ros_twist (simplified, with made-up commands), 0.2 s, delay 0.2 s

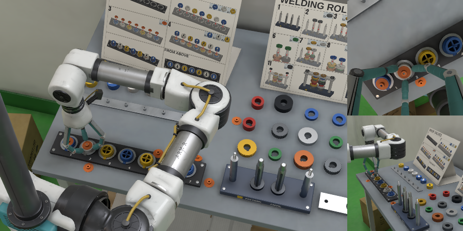R 346 117 37, 0 0 -100, -77 -64 0, 33, tips 0 -24 200, 20 12 199, -19 11 200. Base. Camera -313 -524 1468, 49 26 -83, 41 -91 -4

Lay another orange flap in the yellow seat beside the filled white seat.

twist: {linear: {x: -0.010, y: -0.006, z: 0.065}, angular: {x: 0.00, y: 0.01, z: 0.13}}
gripper: {position: 0.031}
thumb: {thumb_x: 0.000, thumb_y: 0.000, thumb_z: 0.000}
index: {index_x: 0.000, index_y: 0.000, index_z: 0.000}
middle: {middle_x: 0.000, middle_y: 0.000, middle_z: 0.000}
cmd_vel: {linear: {x: 0.000, y: 0.000}, angular: {z: 0.00}}
